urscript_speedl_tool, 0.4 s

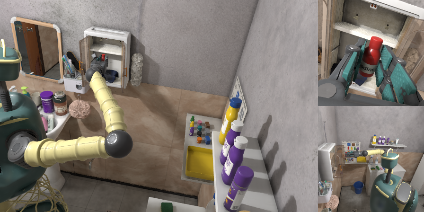R -275 650 1438, 4 5 100, 100 0 -4, 28. Base. Camera 2110, 6 55 83, 99 -11 0

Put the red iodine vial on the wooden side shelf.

speedl(in_tool([-0.122, 0.197, -0.050, -0.44, 0.02, 0.02]), a=5)
rq_move(205)
set_base([0.000, 0.000, 0.000])
